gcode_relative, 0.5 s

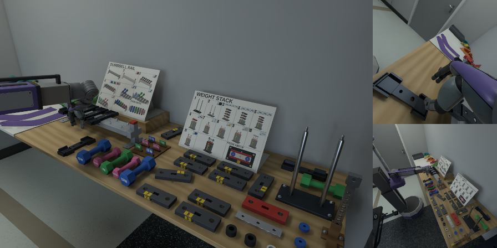R 595 -35 108, 1 0 -100, 6 100 0, 49, tips 15 16 122, 24 79 123, 7 80 123, -8 31 78, -18 32 70. Base. Camera -146 -1029 630, 81 42 -41, 47 -88 2

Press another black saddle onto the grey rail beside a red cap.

G91 G1 X-29.0 Y-14.1 Z-51.3 A-0.1 B-0.1 C0.2 S49.1
